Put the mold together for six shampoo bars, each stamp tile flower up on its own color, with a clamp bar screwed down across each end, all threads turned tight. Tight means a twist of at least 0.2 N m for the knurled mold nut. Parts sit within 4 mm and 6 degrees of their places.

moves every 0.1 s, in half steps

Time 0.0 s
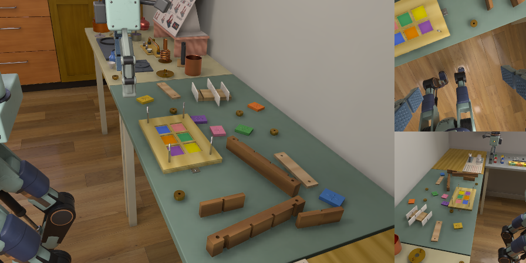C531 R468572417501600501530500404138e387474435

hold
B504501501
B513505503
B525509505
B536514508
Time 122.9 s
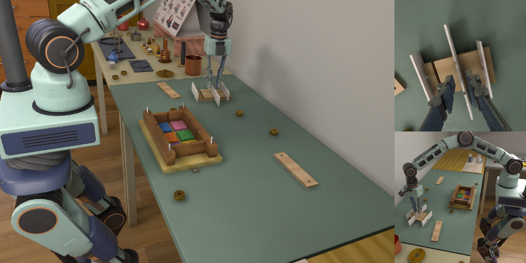C531 R527628560499600500598501520024e485523491

R500540500
R500528498
R500514498
R500504500
hold
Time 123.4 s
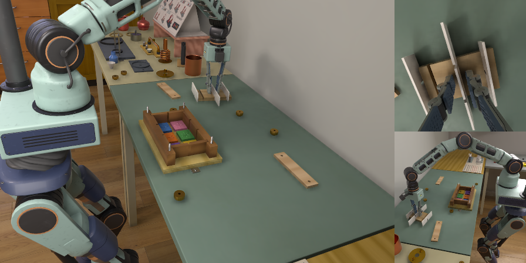C531 R527633560500600500598500520024e486526492

R500500500500500500476
hold
hold
hold
hold
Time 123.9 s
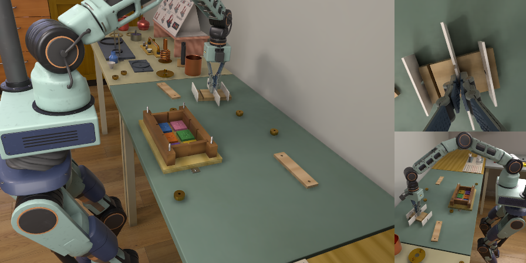C531 R527633560500600500598500520003e486526492

hold
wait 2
R500488500
R498470498
R494438485
R488412464500498500500
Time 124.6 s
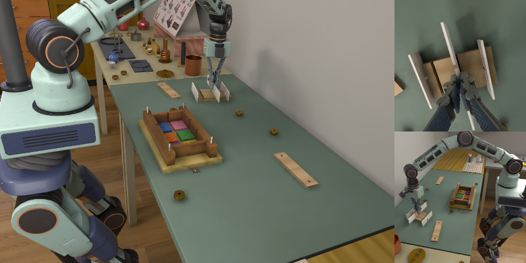C531 R527629560500600500598500520003e485521490

R478406431500496500500
R465420401500494502500
R458450382498492502500
R456480376498492502500
R456496376498492502500
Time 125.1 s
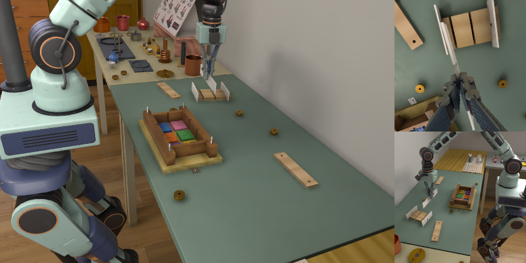C531 R518610533501600501597499526003e476496468

R455500372498492502500
R455500374498492504500
R456500378498494504500
R456500376500494502500
R454500376500492502500
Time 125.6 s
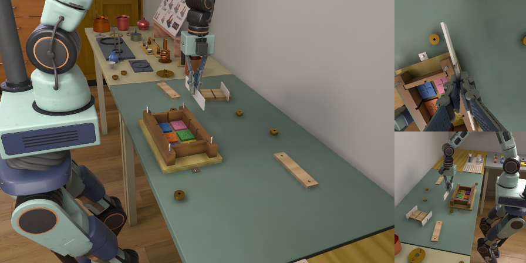C531 R506610498500600501595499532003e461481449

R456510378498492502500
R458522382498492502500
R466532409
R477536439498496500500
R490526469
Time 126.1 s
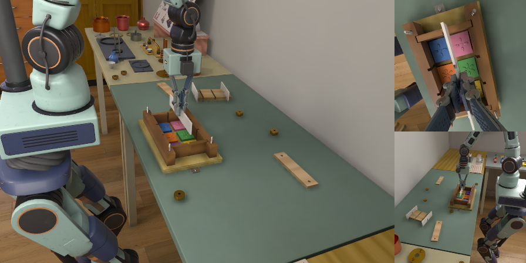C531 R497615472500600501593500537003e451477441

R497510490
R500500498
hold
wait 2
R500502500
R498506502
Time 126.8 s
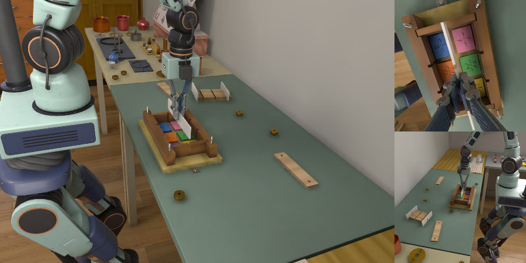C531 R496617469500600500592500538003e452477441

R498512502
R498516502
R500518500
R500516500
R500508500
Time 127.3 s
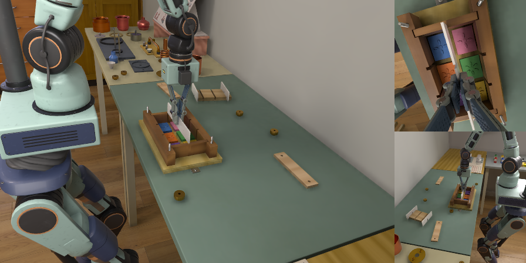C531 R496622470500600500592500538003e456478441

hold
R500500500
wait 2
R500504500
R500510500
R500522500
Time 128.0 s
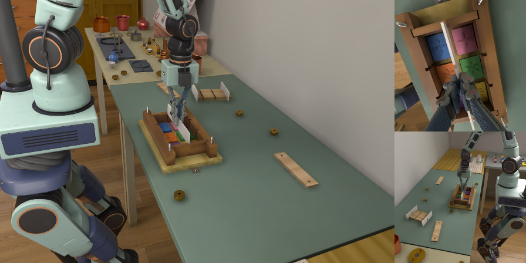C531 R496623470500600500592500538003e457479442

R500530500
R500532500
R498530500
R498522500
R500512500
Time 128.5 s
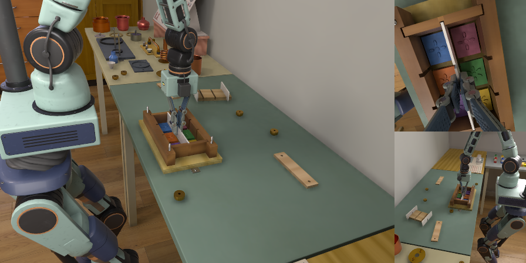C531 R495631470500600500592500538003e465483444

hold
hold
hold
R500504500500500500510
hold
hold
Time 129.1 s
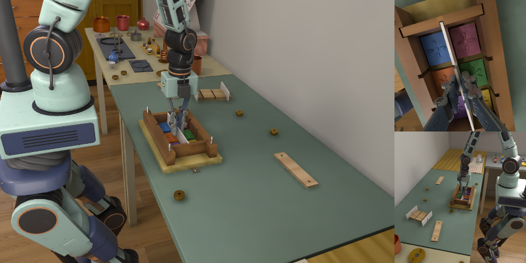C531 R496631470500600500592500538014e465483444

hold
hold
hold
R500486500
R502468500
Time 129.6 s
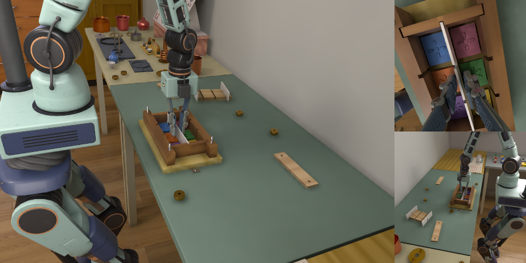C531 R496630470500600500592500538016e464482444

R505450507500502500500
R512442522500502500506
R528458554500504500500
R544484584500504500500
R556500605500506502500
